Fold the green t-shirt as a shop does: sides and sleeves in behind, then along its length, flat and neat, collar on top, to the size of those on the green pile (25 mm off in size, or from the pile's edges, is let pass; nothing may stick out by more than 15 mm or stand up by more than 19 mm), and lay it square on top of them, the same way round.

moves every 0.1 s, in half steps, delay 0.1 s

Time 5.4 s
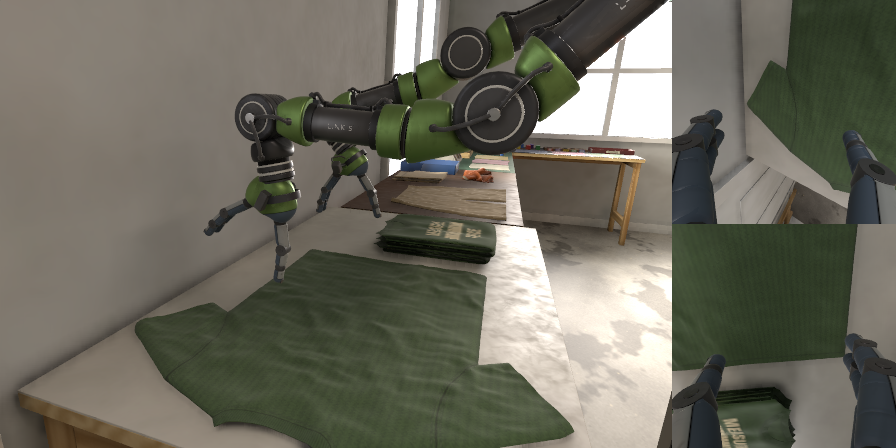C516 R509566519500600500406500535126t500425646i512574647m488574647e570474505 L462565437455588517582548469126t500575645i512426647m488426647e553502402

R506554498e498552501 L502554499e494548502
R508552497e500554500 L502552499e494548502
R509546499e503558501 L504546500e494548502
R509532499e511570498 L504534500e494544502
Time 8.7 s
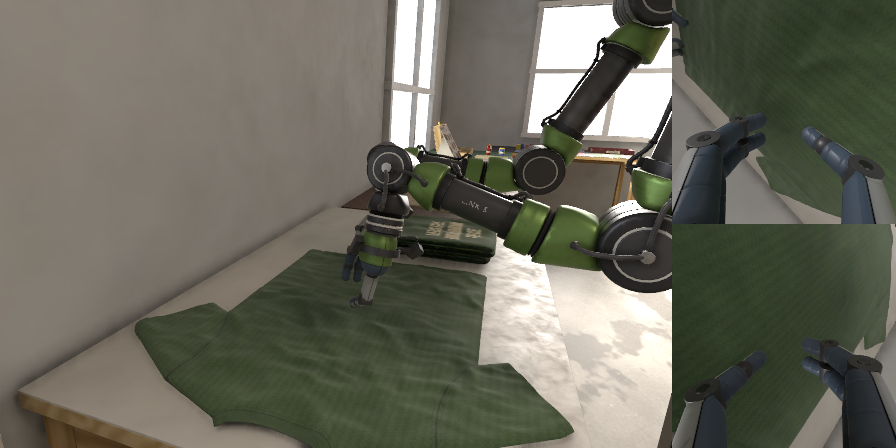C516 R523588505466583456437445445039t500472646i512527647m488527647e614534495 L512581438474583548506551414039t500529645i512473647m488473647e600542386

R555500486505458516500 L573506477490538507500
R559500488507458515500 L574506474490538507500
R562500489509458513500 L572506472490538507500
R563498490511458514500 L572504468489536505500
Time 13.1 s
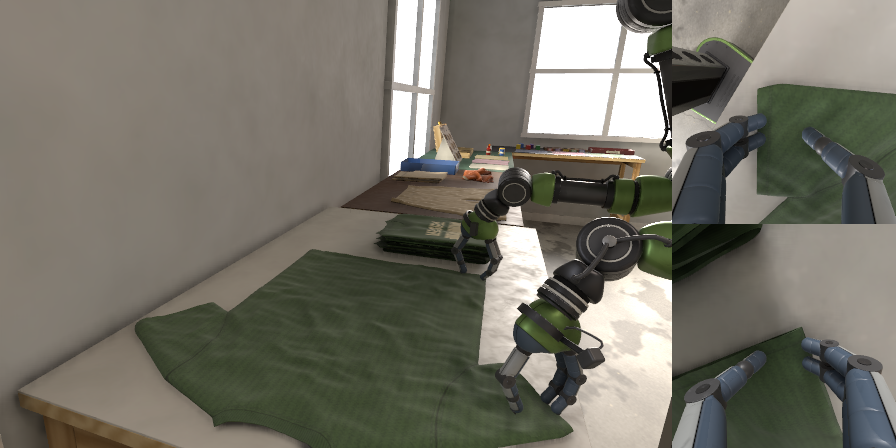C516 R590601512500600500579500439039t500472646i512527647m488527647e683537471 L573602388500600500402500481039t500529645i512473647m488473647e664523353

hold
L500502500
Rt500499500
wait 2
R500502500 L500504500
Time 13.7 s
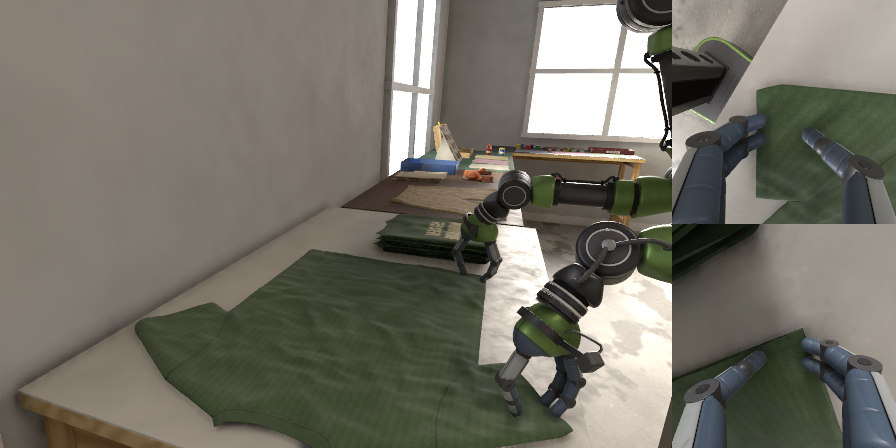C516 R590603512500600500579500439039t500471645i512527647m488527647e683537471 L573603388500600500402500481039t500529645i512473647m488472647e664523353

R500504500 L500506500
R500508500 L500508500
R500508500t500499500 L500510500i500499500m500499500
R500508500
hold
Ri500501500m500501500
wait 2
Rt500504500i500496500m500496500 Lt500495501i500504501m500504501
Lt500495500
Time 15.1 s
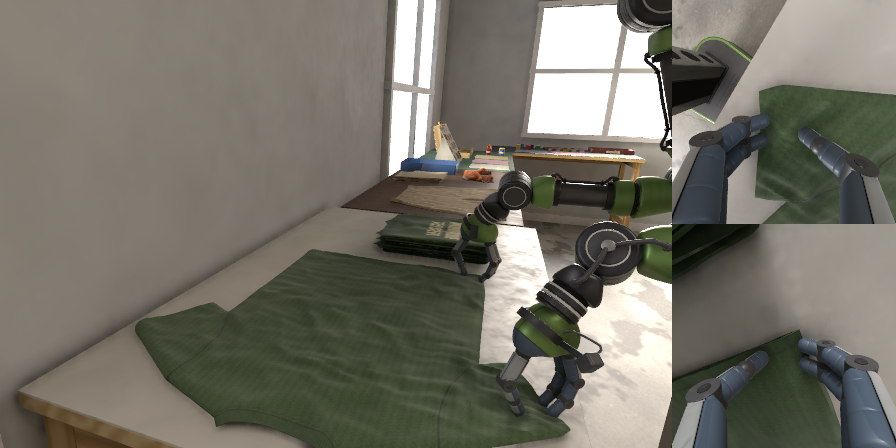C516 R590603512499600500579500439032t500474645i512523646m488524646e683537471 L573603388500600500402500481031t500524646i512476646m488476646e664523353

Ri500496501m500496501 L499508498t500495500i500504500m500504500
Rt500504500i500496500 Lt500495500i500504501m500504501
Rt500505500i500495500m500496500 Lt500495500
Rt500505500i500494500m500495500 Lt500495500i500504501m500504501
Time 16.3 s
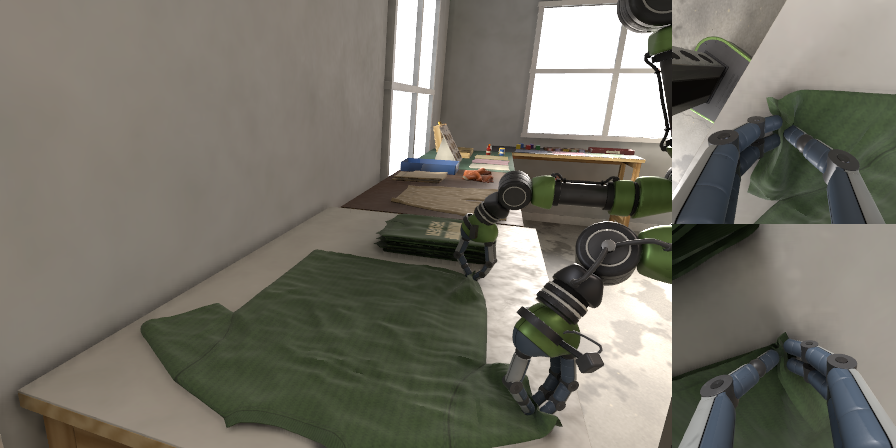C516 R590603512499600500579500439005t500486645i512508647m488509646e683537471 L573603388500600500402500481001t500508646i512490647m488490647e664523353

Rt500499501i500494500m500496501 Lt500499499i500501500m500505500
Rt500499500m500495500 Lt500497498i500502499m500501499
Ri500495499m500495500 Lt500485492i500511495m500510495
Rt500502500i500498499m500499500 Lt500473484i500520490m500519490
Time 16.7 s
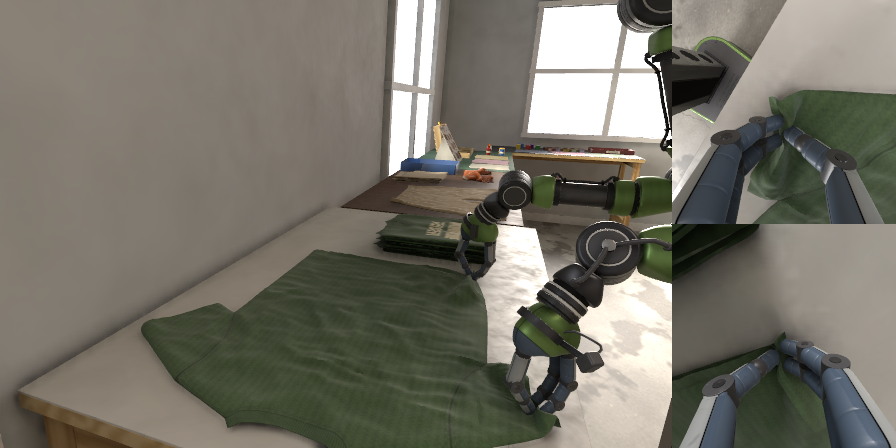C516 R590603512499600500579500439002t500486646i512504647m488506647e683537471 L573603388500600500402500481000t500508646i512491647m488492647e664523353

Rt500514494i500489494m500490495 Lt500466476i500527485m500526485
Rt500526486i500480488m500482489 Lt500467477i500526486
Rt500533479i500474483m500475484 Lm500525486
Rt500532480i500474484m500476485
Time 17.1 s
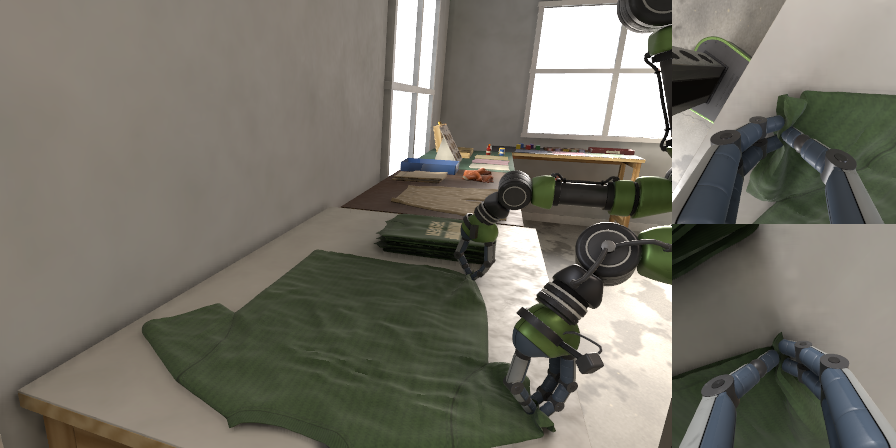C516 R590603512500600500579500439000t500487645i512502646m488504646e683537471 L573603388500600500402500481000t500505645i512492646m488493646e664523353

Rt500531481i500475485
hold
hold
hold
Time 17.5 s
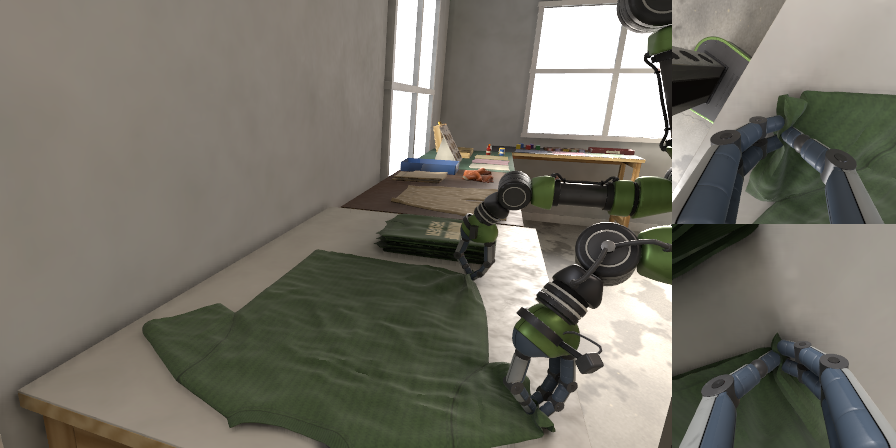C516 R590603512500600500579500439000t500488644i512501646m488503646e683537471 L573603388500600500402500481000t500505645i512492646m488494646e664523353

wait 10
L502506499
R500504500
hold
hold
R500502500 L500500500
R500500500501500497500 L497494499501500497500
R498498501500500496500 L494484502500500496500
R497494502498500494500 L491476504500502496500
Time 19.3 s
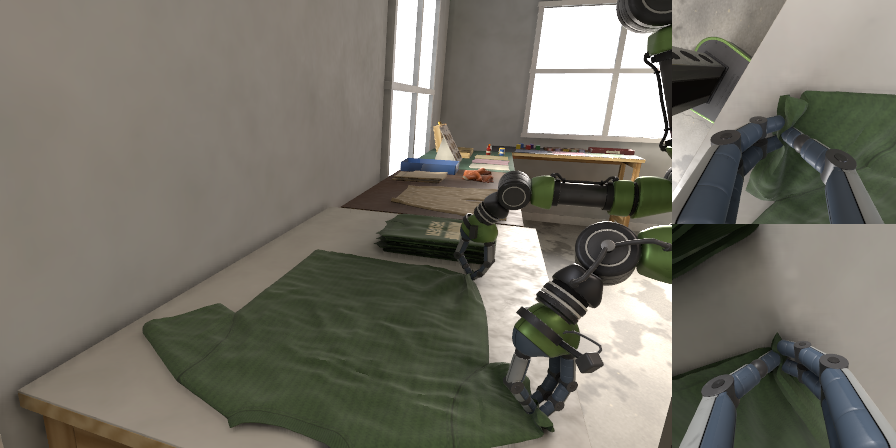C516 R590603512500600500579500439000t500488644i512501646m488503646e683537471 L573603388500600500402500481000t500505645i512492646m488494646e664523354

R495490503497500495500 L487468506498502494500
R494488502496500493500 L484462505498502494500
R492486503497500492500 L478456507497504492500
R492484503496500491500 L475450509497504492500
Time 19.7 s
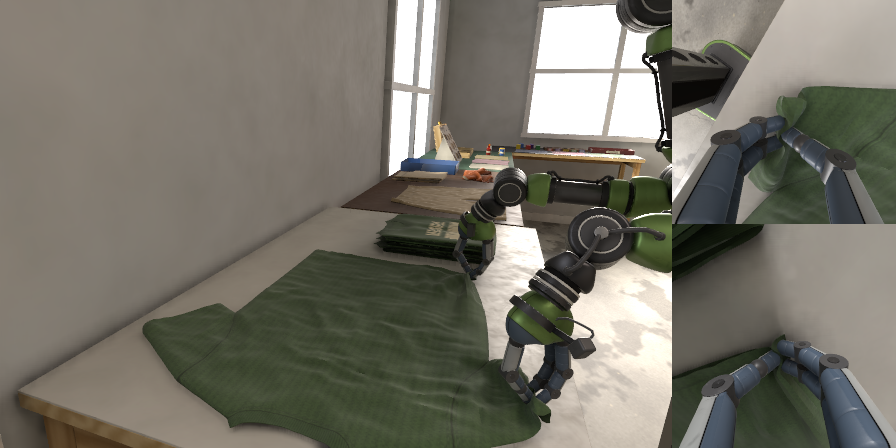C516 R589601513504600498579496439000t500488644i512501646m488503646e681538472 L571597388504600499402504482000t500505645i512492646m488494646e663525356

R489482505496500491500 L470446512498504489500
R487482506496500491500 L464444514497504488500
R485482507497500488500 L458442516497504488500
R484482505497500488500 L453442516497504488500
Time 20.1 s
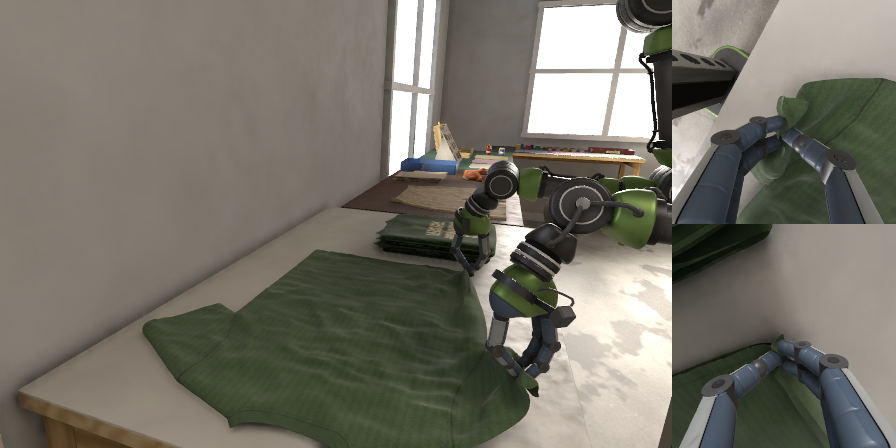C516 R587598513509599496579490439000t500488644i512501646m488503646e676539473 L566588390509600497402509484000t500505645i512492646m488494646e657529361

R483482506495500489500 L450446518497504488500
R483484506495500489500 L448448519497504488500
R483484506495500489500 L445452521497504488500
R483486506496500486500 L442456521499506487500
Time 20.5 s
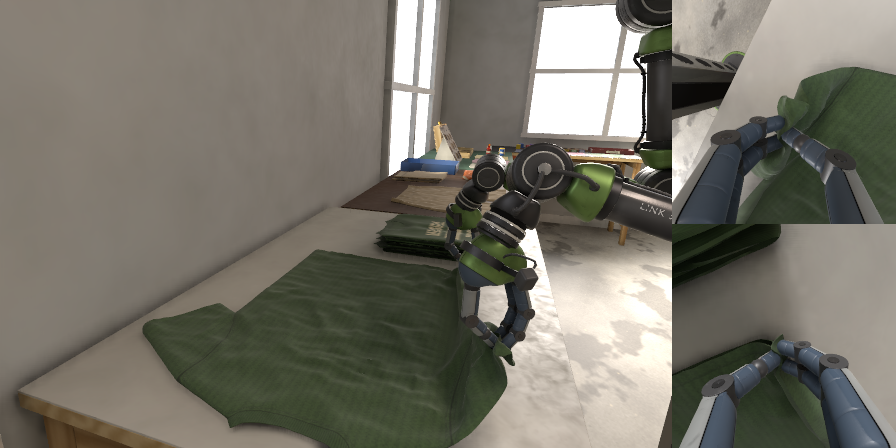C516 R584595514516598494578483440000t500489644i512501646m488503646e670541476 L558578393517598495402516486000t500505645i512492646m488494646e644537367

R481486508494500487500 L440462522499506487500
R479488509495500489500 L439468523497504488500
R479490509495500489500 L437472524497504488500
R481490508497500488500 L436476522497504488500
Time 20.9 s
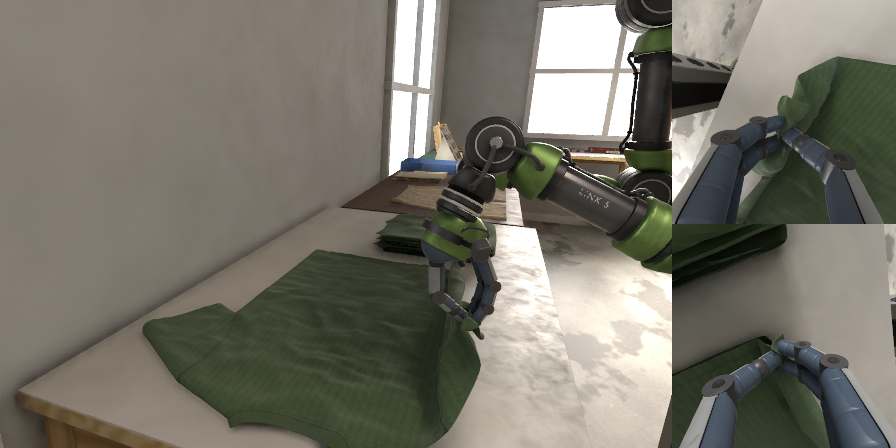C516 R581593516524597491576475440000t500489644i512501646m488503646e662542479 L547571397524597493403523489000t500505645i512492646m488494646e627542375

R479492509497500488500 L436482522497504488500
R479494509495500489500 L434488524497504488500
R479496509495500489500 L434494524498504489500
R481498508495502489500 L434498524498506489500
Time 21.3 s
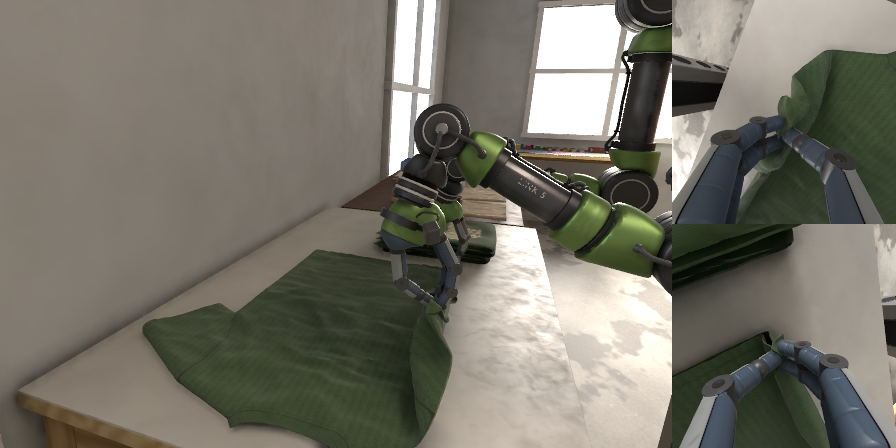C516 R577592517531594489574468441000t500489644i512501646m488503646e653543482 L535568401532594491405531491000t500505645i512492646m488494646e609543381

R480500506495502489500 L435504525498506489500
R480500506495500489500 L437510524498504489500
R479502509495500489500 L437516524498504489500
R479504509497500488500 L438520521498504489500
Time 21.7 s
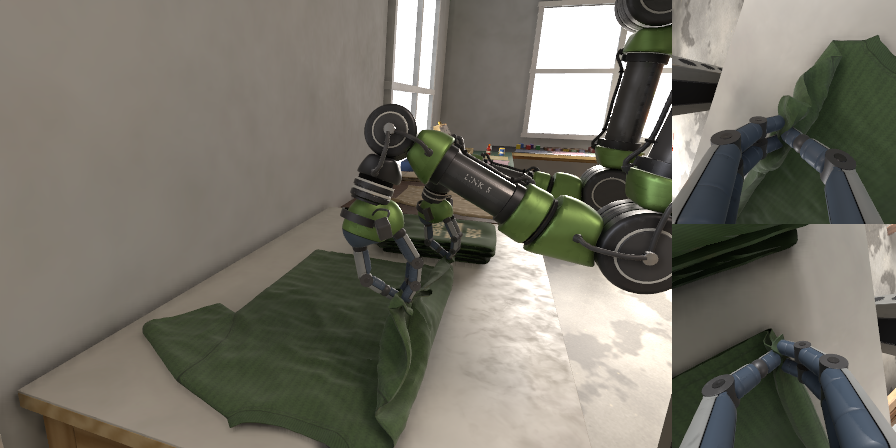C516 R574592518538592485571461442000t500489644i512501646m488503646e646543485 L523569406538592488408538493000t500505645i512492646m488494646e595541386

R481506508497500488500 L440526522497504488500
R483506506496500491500 L442530521497504488500
R483508506496500491500 L445536521498504489500
R483510506495500489500 L446540520498506489500
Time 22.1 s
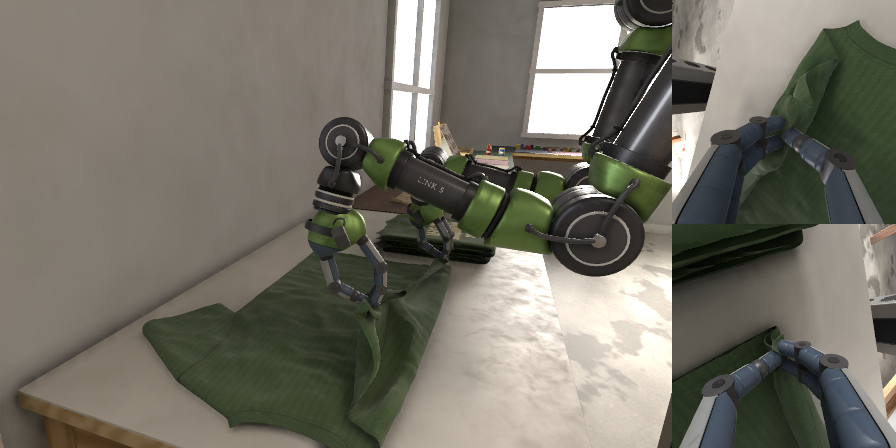C516 R570593520544588483568455443000t500489644i512501646m488503646e638542488 L512573409545588485411545494000t500505645i512492646m488494646e582537391

R485512507495500489500 L450544518498504489500
R487512506495500489500 L452548517498504489500
R487512506495500489500 L456550517496504491500
R489512505495500489500 L461552513497504492500
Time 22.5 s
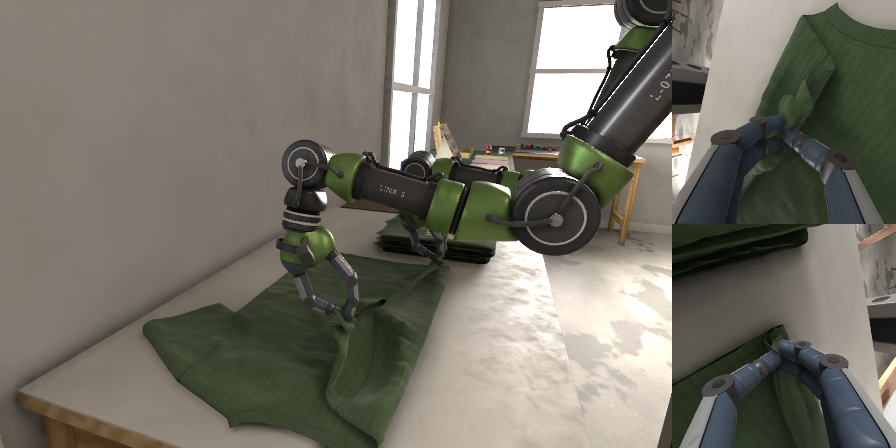C516 R567595521550584481565449444000t500489644i512501646m488503646e631540491 L503581413552584482414552496000t500505645i512492646m488494646e571532395

R489512505496500491500 L467550512497504492500
R492512503497500492500 L473548510499504491500
R494510502497500492500 L478542510500504493500
R496510500498500494500 L483538506498504494500
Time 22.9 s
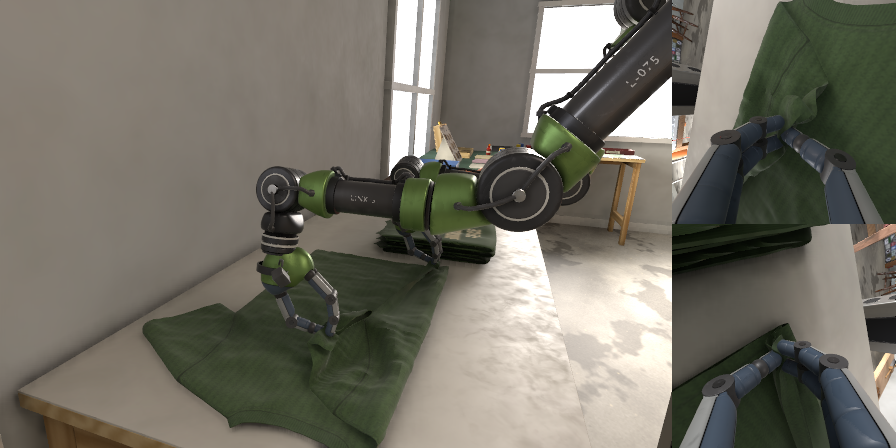C516 R565597522556580479561443446000t500489644i512501646m488503646e626539493 L496590415556580479418557497000t500505645i512492646m488494646e561525398

R497508502498500494500 L486532504500502496500
R498508501498500494500 L491528504500502496500
R498504501 L492522503
R498504501 L496516500499502498500
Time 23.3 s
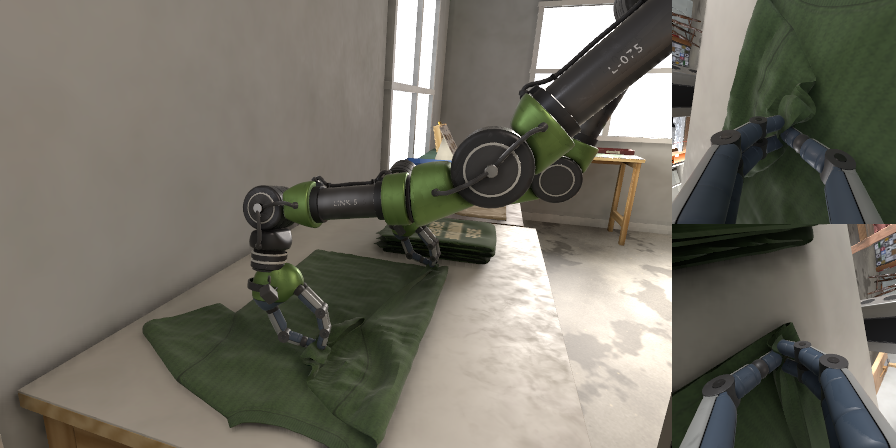C516 R564599522559577478559440446000t500489644i512501646m488503646e622538494 L493597416559577478420561498000t500505645i512492646m488494646e553518401

R500502500499500498500 L498508501
hold
hold
hold
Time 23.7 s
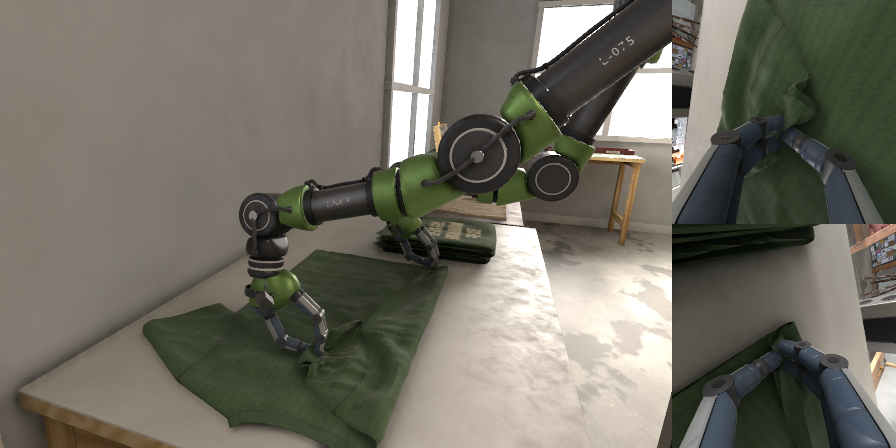C516 R564599522560576477558438447000t500489644i512501646m488503646e621537495 L492599417560577477421561498000t500505645i512492646m488494646e549515402

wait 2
R502498499 L503496498
L505496497
L505496497
R503498498
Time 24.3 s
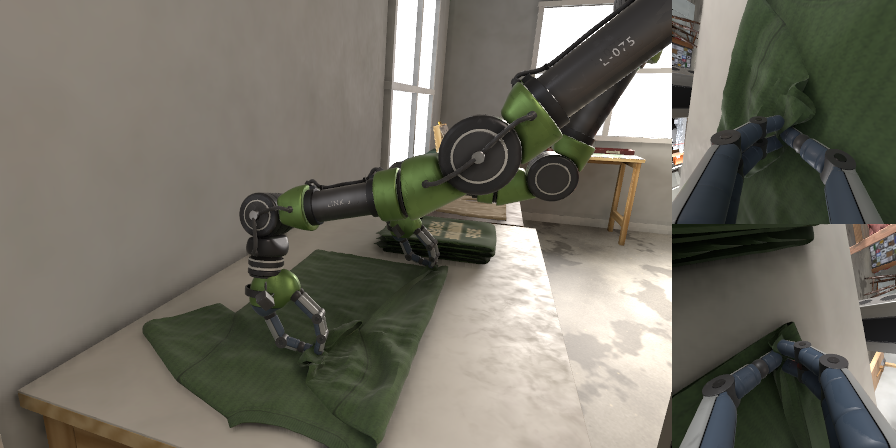C516 R564599522560576477558438447000t500489644i512501646m488503646e621537495 L493599417560577477421561498000t500505645i512492646m488494646e550515402

hold
hold
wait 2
R501498502501500502500t500526485i500480488m500480488 L502496499501500502500t500473481i500523488m500521488
R501498502502500503500t500511494i500496495m500496495 L502496499502500503500t500491493i500507495m500506496
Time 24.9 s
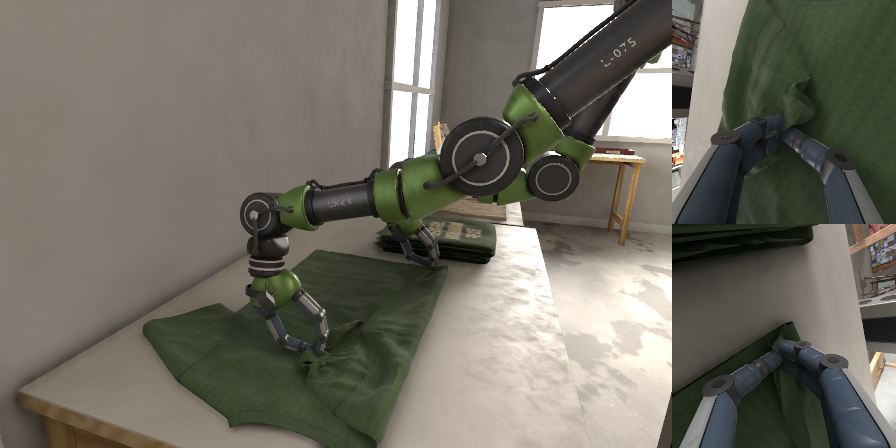C516 R564599522560576477558438447000t500489644i512501646m488503646e621537495 L493599416560577477421561498000t500505645i512492646m488493646e550516402

R498496501503500508500t500492501i500516500m500515500 L500496500504500507500t500513500i500490500m500488500
R498496501504500509500t500484502i500523501m500521501 L498496501504500509500t500521501i500483501m500481501
R496496500505500511500t500481503i500524501m500523502 L498496501505500511500t500524502i500481502m500480502
R497496502505500511500t500488502i500515501m500513501 L497496502505500511500t500514501i500488501m500488501
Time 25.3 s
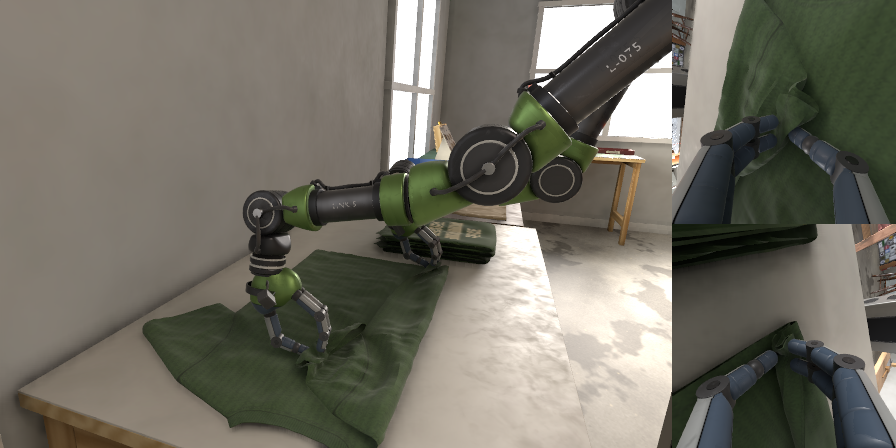C516 R563599522557579478561442446020t500480645i512517646m488517646e623538494 L492599417556580479418558500019t500518645i512482646m488482646e553518401

R496496500505500511500t500496500i500505500m500505500 L498496501505500511500t500504500i500496500m500496500
R497496502505500511500 L497494502503500512500
R496496500503500512500t500501500m500499500 L497496502503500512500
R497496502503500512500i500499500 L497496502505500511500
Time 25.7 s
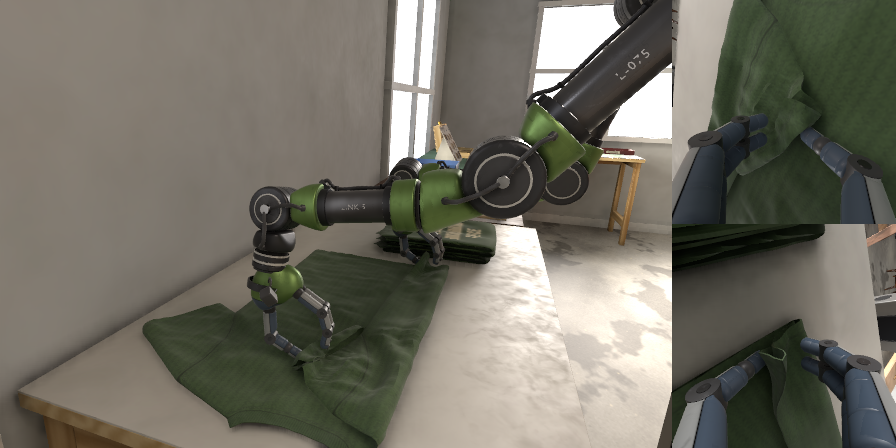C516 R562599523551584481564448444036t500473645i512526646m488526646e626539493 L491598417551584481414552501035t500527645i512474647m488474646e557522399

R497496502505500511500 L496496500505500511500
R498496501505500511500 L496496500505500511500
R496496500505500511500 L496496500505500511500
R496496500505500511500 L498498501505500511500
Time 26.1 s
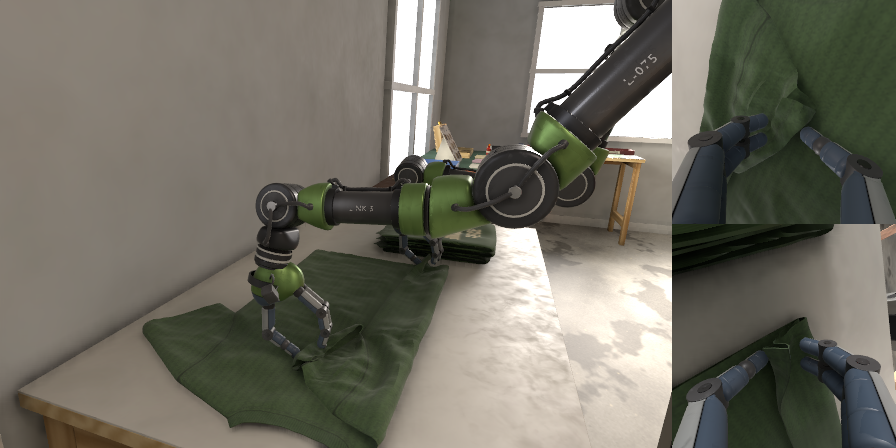C516 R561598523545588483568454443034t500474646i512525646m488525646e628540492 L490598418545588483411546503035t500527645i512474647m488474646e561525398

R498496501504500509500 L498496501504500509500
R498498501503500508500 L500498500502500506500
R500498500 L500498500500500504500
L500498500
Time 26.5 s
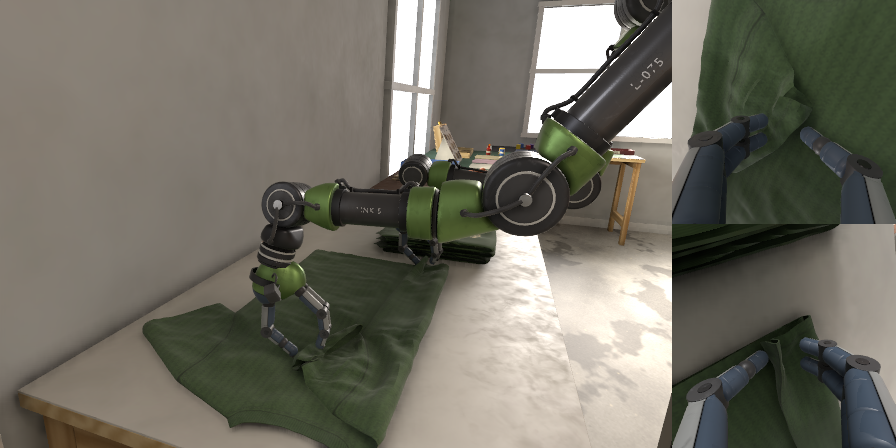C516 R560598523540590485570459442034t500474646i512525646m488525646e631540491 L489598418540590485409541503035t500527645i512474647m488474646e564527397

hold
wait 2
R502498499501500502500t500497500i500502500m500503500 L503496501501500502500t500509500i500491500m500491500
R502498499502500506500 L506496501503500505500t500513500i500487500m500487500
R500498500503500508500i500502500 L507494503504500509500t500512500i500488500m500488500
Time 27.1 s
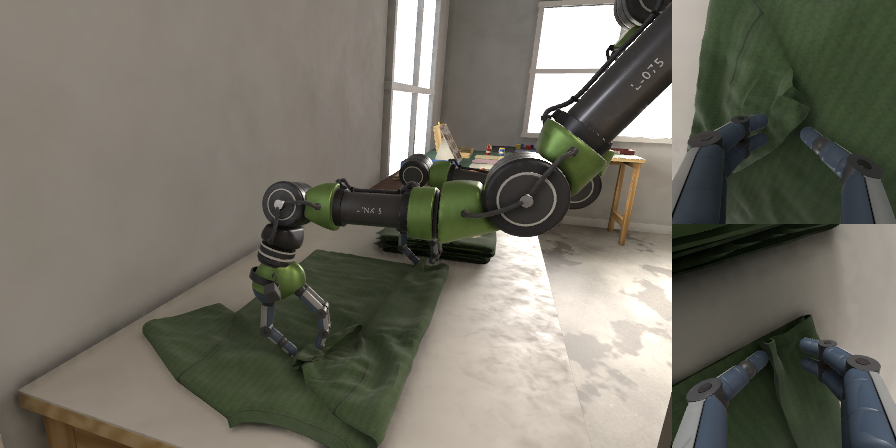C516 R560598523540591485571459442035t500473646i512526646m488525646e631540491 L489598418539591485408540503038t500528645i512473647m488473646e564527397

R500496500505500511500 L508492502504500514500
R498496501506500513500 L509492503506500517500
R496496500505500516500 L511492502508500519500
R496496500505500516500 L509494503508500519500
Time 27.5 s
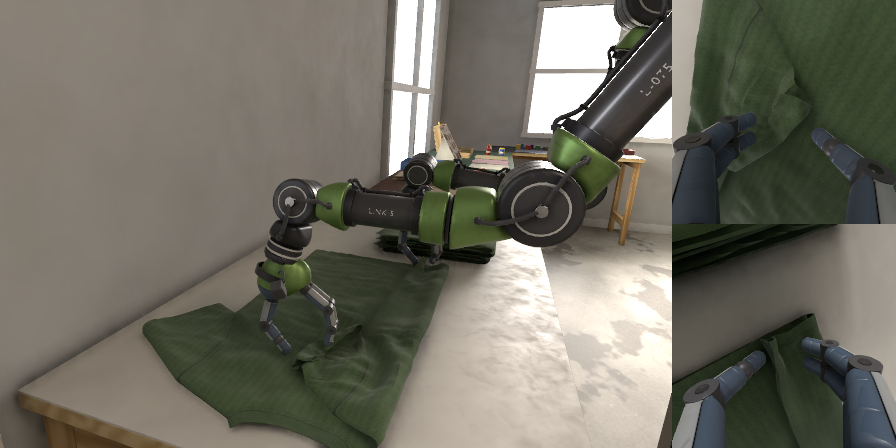C516 R559598524534593487573465441040t500471646i512527646m488528646e634541490 L490597419532594487406533504060t500540645i512462647m488462646e569531395

R496498500505500516500 L509494503508500519500
R494498502505500516500 L509496503508500519500
R494498502505500516500 L511498502509500521500
R494498502506500517500 L511498502508500519500
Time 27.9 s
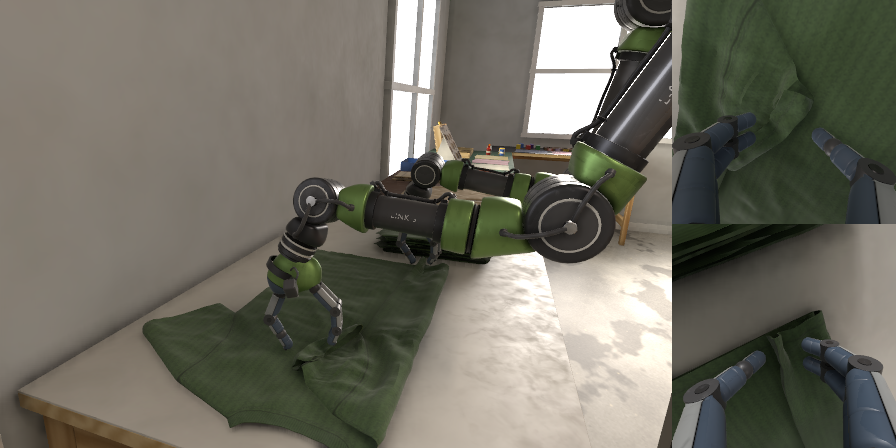C516 R558597524525596490576474440040t500471646i512527646m488528646e638542488 L491596419521597492402521506061t500540645i512462647m488462646e577535393

R495498503506500517500 L511498502508500519500
R495500503506500517500 L511502502506500517500
R493500504508500519500 L510508501505500516500
R492504503508500519500 L510512501506500513500
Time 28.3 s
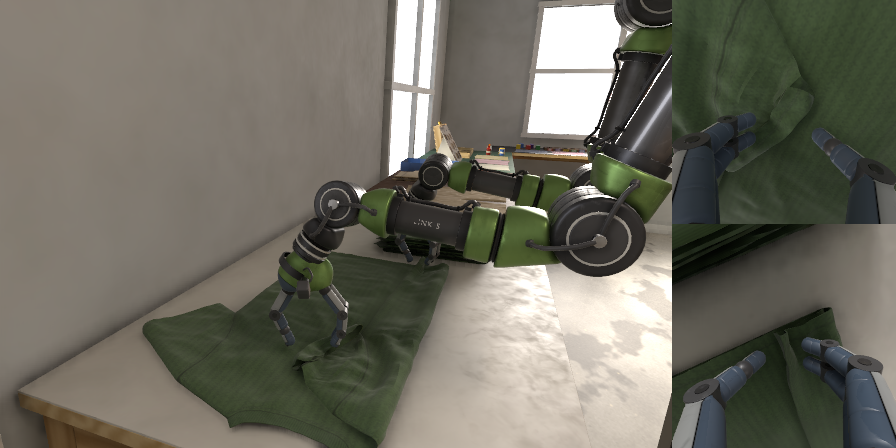C516 R556597525515599494578484439040t500471646i512527646m488528646e643542487 L492596420509599496401510506061t500540645i512462647m488461646e585538390

R491504504508500519500 L510514501505500511500
R488502503506500517500 L508512502504500509500
R489500505506500513500 L505508504503500508500
R486500504 L499506506
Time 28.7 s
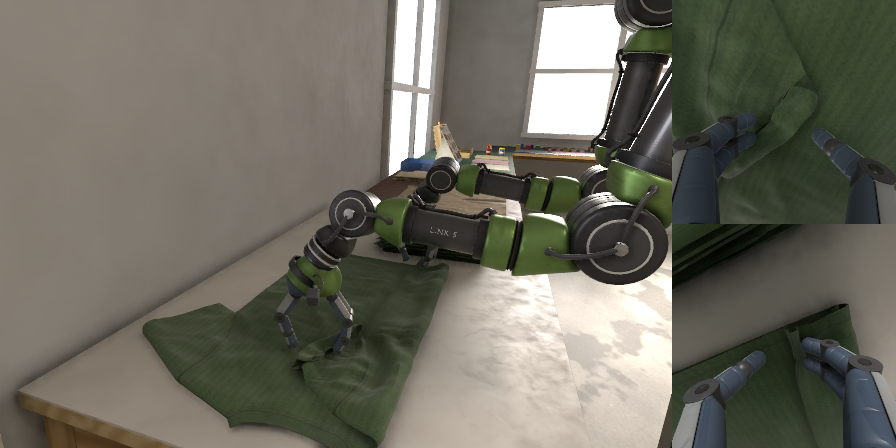C516 R554598525504600498579496439040t500471646i512527646m488528646e647543485 L493598420502600499400502507061t500540645i512462647m488461646e590540388

R484500505502500503500 L492502510
R483500506 L487502513
R481500508 L483500518
R481500508 L480500520
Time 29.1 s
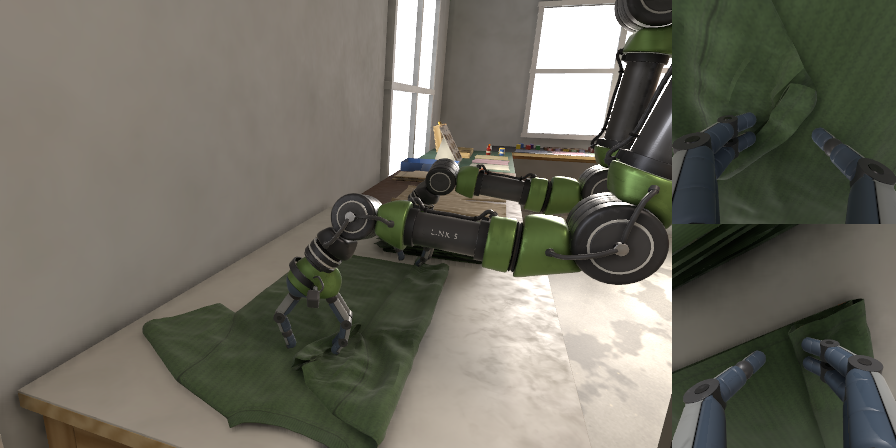C516 R551598527501600500579500439040t500471646i512527646m488528646e646543485 L492599422500600500400500507061t500540645i512462647m488461646e590540389

R481500508 L476498522
R481498508 L474498522
R481498508 L474498522
R481498508 L475498521
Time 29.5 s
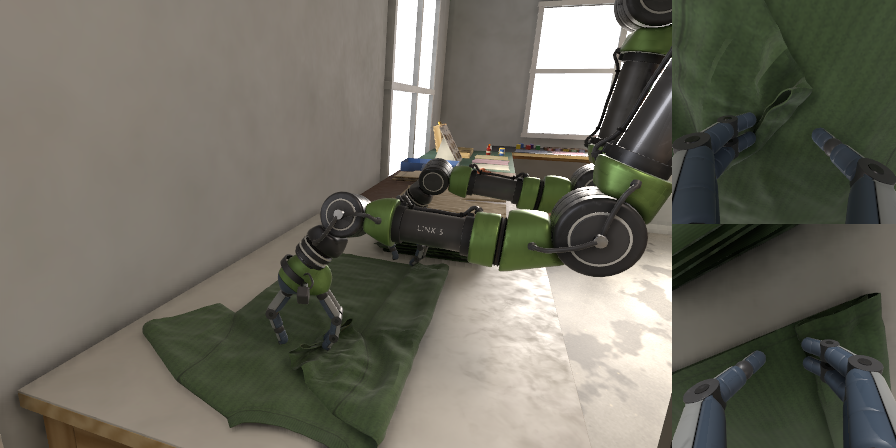C516 R547598528501600500579499439040t500471646i512527646m488528646e642542487 L488600426500600500400500507061t500540645i512462647m488461646e585538391

R481498508 L475498521
R483500506 L478498521
R483498506 L478498521
R481496508 L481498522
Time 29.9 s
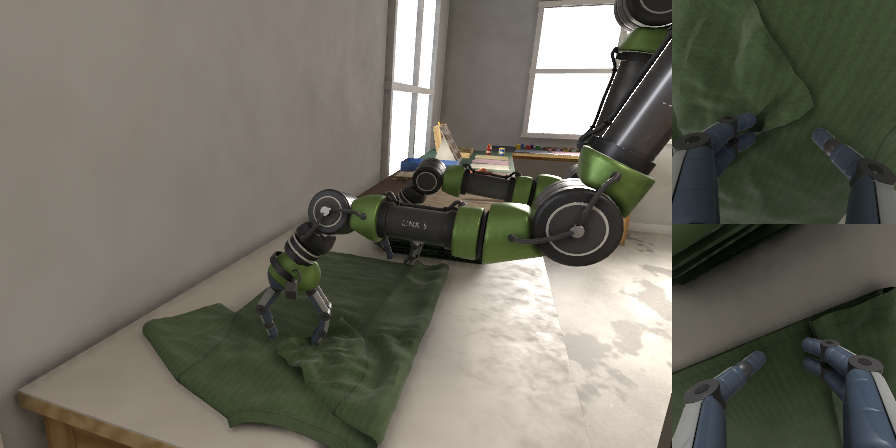C516 R544598529501600500579499439040t500471646i512527646m488528646e639542488 L483599430500600500400500507061t500540645i512462647m488461646e580536394

R481496508 L479496523
R481496508 L479496523
R481496508 L479496523
R483494506 L480498520
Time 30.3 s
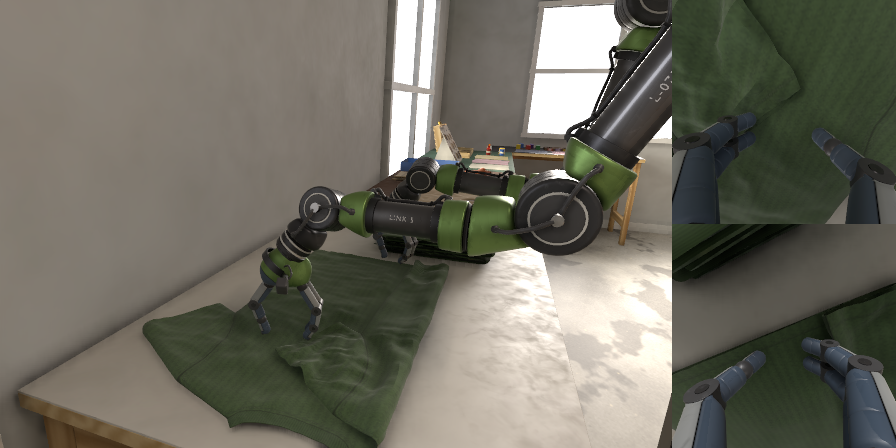C516 R540598531501600500579499439040t500471646i512527646m488528646e635541489 L479599434500600500400500507061t500540645i512462647m488461646e575533397

R481494508 L480496518
R480492506 L481494515
R478490507 L480490510
R478484507 L482482509
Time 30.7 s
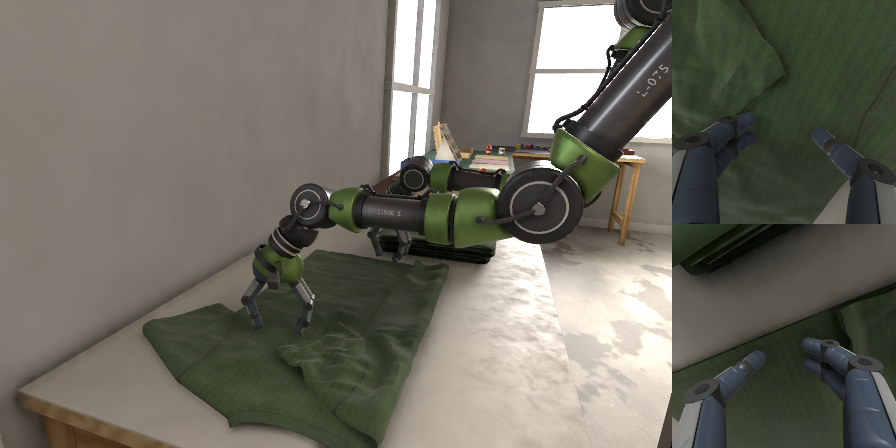C516 R536597532501600500579499439040t500471646i512527646m488528646e631540491 L475599437500600500400500507061t500540645i512462647m488461646e570530400

R479478509 L483472506
R481472508 L484466505
R481470508 L486462504
R483472506 L491466504
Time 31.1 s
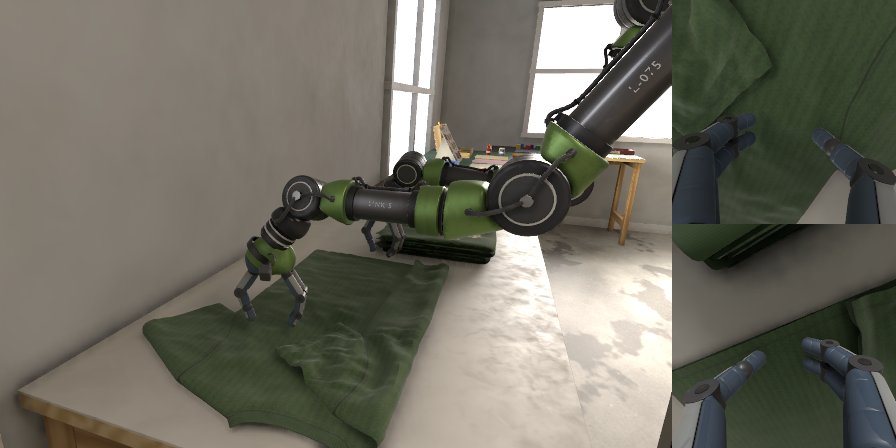C516 R532594534501600500579499439040t500471646i512527646m488528646e627539492 L472595439500600500400500507061t500540645i512462647m488461646e567528401

R489480505 L494474502
R494488502
L500492500
hold
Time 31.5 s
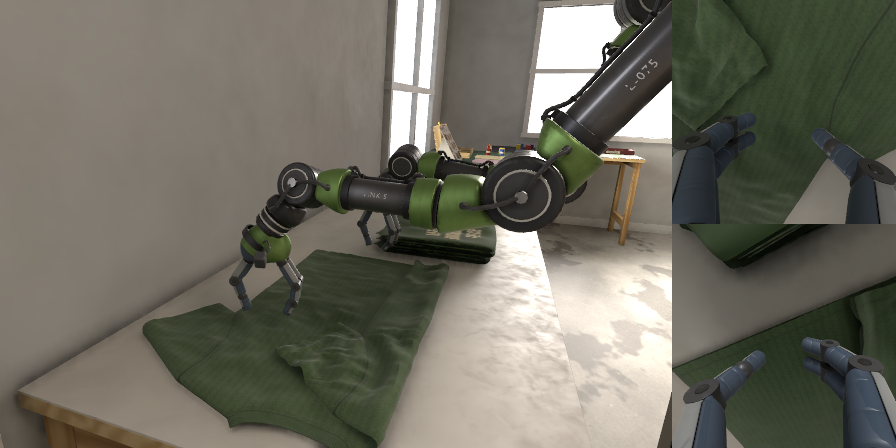C516 R530591535501600500579499439040t500471646i512527646m488528646e625538493 L470591440500600500400500507061t500540645i512462647m488461646e566527402

hold
hold
B503500500
B512500500
B524500500
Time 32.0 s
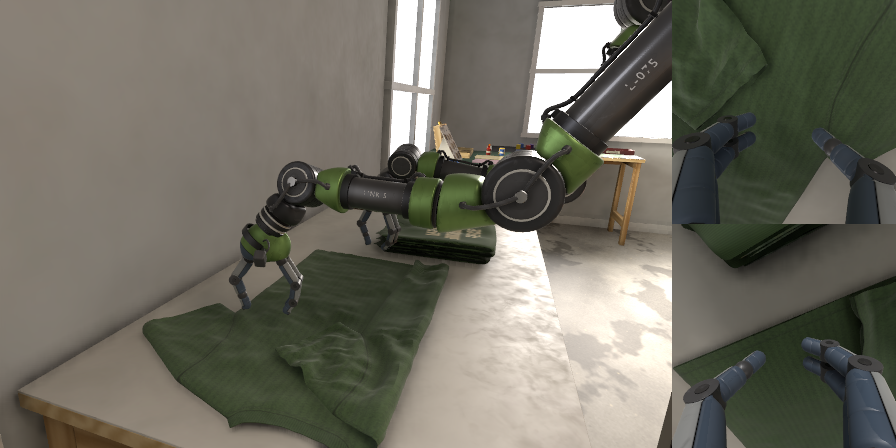C516 R529590535500600500579500439040t500471646i512527646m488528646e624538493 L470590440500600500400500507061t500540645i512462647m488461646e565527402

B535500500
B542500500
B544500500
B542500500
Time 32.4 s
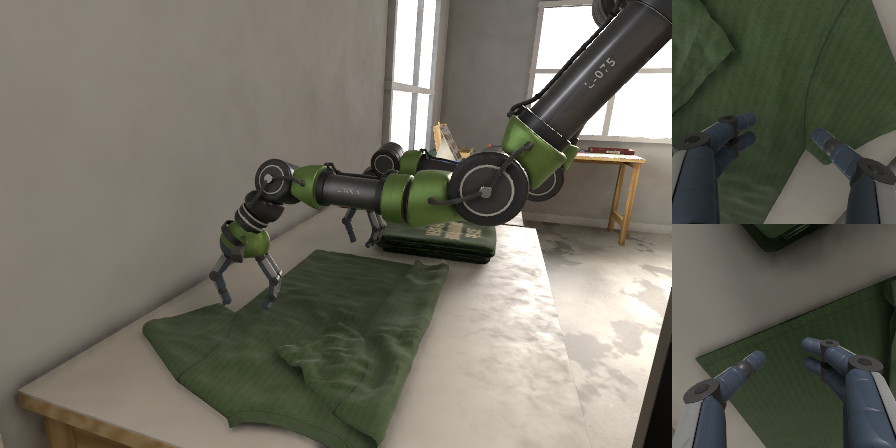C516 R517590540500600500579500439040t500471646i512527646m488528646e611538498 L457590444500600500400500507061t500540645i512462647m488461646e552527407

B535500500
B525500500
B512500500
R508494497
